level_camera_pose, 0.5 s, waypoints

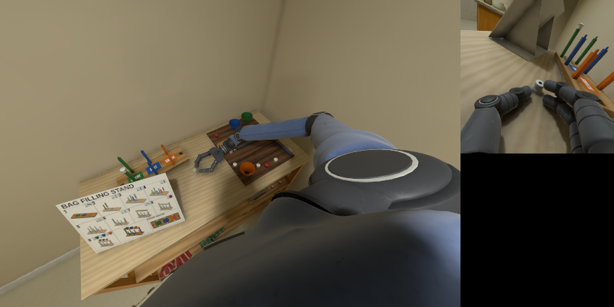R -198 845 519, -78 31 -54, -62 -34 71, 20, tips 0 -22 177, 15 21 178, -15 21 178. Base. Head -31 53. Camera 867, 0 80 60, 100 0 0
R451711380422531446438466571020t500500500i500500500m500500500 B500500500 E500500

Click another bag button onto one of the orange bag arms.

R454706382422532446438466570027t500494500i500504500m500503500
